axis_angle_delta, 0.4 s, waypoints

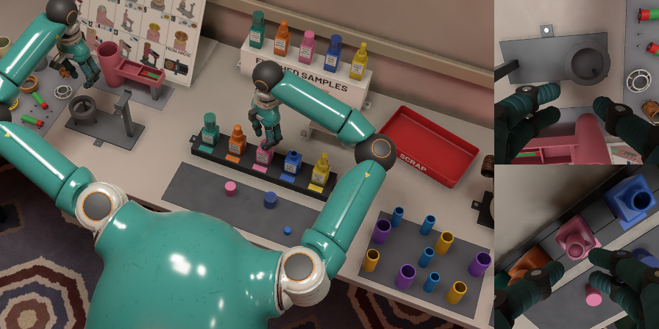R 480 -16 133, -1 0 -100, -58 -81 0, 21, tips 0 -20 145, 12 18 147, -12 18 146. L 456 482 183, 0 0 -100, 17 99 0, 28, tips 0 23 146, 12 -22 147, -12 -22 146. Base. Camera -477 -301 1520, 52 18 -84, 35 -94 2

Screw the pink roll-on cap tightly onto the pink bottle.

right position: -10.5 4.7 -7.0; rotation: 0.02 0.02 1.00 5.4; gripper: 3.4; thumb: 0.0 -0.6 0.0; index: 0.0 0.6 0.0; middle: 0.0 0.7 0.0
left position: 0.0 0.0 0.0; gripper: 2.8; thumb: 0.0 0.0 0.0; index: 0.0 0.0 0.0; middle: 0.0 0.0 0.0
base: 0.0 0.0 0.0
